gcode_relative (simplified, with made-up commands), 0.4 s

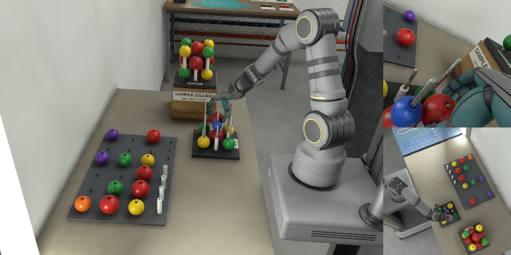R 339 -319 102, 10 14 -99, 83 -56 0, 48, tips 14 8 105, 18 69 105, 2 69 105. Base. Camera 396 811 747, 3 -85 -53, -100 -6 4

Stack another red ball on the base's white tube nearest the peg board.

G91 G1 X0.7 Y0.0 Z54.0 A0.0 B0.0 C0.0 S57.4
M100 (thumb) -0.6 -3.1 0.0
M100 (index) 0.0 4.7 0.0
M100 (middle) 0.9 3.3 0.0
